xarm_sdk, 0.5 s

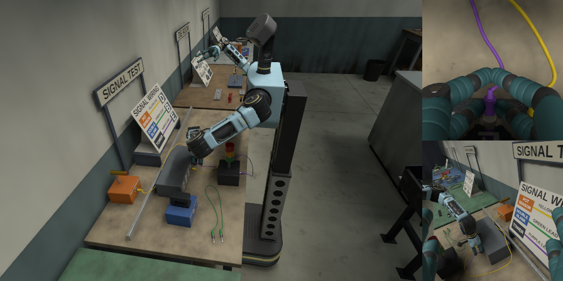R 394 -367 544, 37 91 -16, 89 -40 -21, 112, tips 19 -66 131, 19 66 131, -19 66 131, -19 -66 131. L 373 77 53, -4 -1 -100, -3 100 -1, 0, tips 19 4 130, 19 -6 130, -19 -14 131, -19 9 131. Base. Camera 99 1082 973, 15 -79 -59, -98 -17 -3
right.set_servo_cartesian([394.1, -366.8, 543.5, -127.8, -74.6, 14.8])
right.set_gripper_position(850)
right.move_thumb(18.6, -65.9, 131.2)
right.move_index(18.6, 65.7, 131.2)
right.move_middle(-18.6, 65.7, 131.2)
right.move_ring(-18.6, -65.7, 131.2)
left.set_servo_cartesian([373.3, 77.1, 53.0, -179.7, -2.5, -178.4])
left.set_gripper_position(0)
left.move_thumb(18.5, 3.9, 130.0)
left.move_index(18.6, -6.1, 130.3)
left.move_middle(-18.6, -14.4, 130.7)
left.move_ring(-18.6, 8.7, 130.7)
base.move(0.0, 0.0, 0.0)

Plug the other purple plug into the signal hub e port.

right.set_servo_cartesian([398.5, -367.1, 542.2, -127.9, -74.5, 14.9])
left.set_servo_cartesian([369.3, 77.6, 51.2, -180.0, -2.0, -178.3])
left.move_thumb(18.5, -11.8, 121.2)
left.move_index(18.6, 18.7, 114.5)
left.move_middle(-18.6, 13.2, 115.7)
left.move_ring(-18.6, -18.3, 114.7)
base.move(0.3, 0.0, 0.0)
